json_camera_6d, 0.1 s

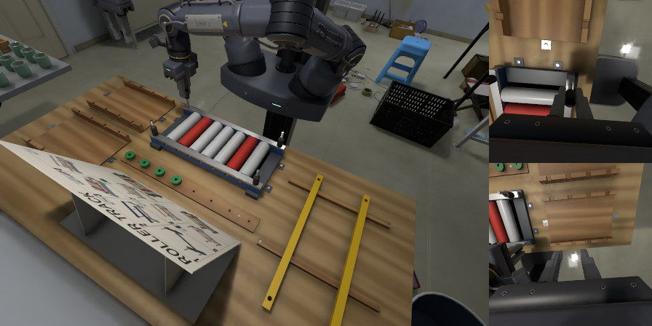R -367 -382 679, -7 63 77, -88 -41 26, 34. L -205 -243 774, -9 62 78, 48 -66 58, 16. Camera 1372, 7 -63 -77
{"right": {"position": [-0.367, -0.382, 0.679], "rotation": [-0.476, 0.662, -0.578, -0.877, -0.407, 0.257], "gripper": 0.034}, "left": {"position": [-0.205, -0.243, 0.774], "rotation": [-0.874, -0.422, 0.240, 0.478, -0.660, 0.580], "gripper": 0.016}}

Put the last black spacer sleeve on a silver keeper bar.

{"right": {"position": [-0.366, -0.382, 0.679], "rotation": [-0.476, 0.662, -0.578, -0.877, -0.407, 0.256], "gripper": 0.034}, "left": {"position": [-0.205, -0.242, 0.775], "rotation": [-0.874, -0.422, 0.240, 0.478, -0.660, 0.580], "gripper": 0.000}}
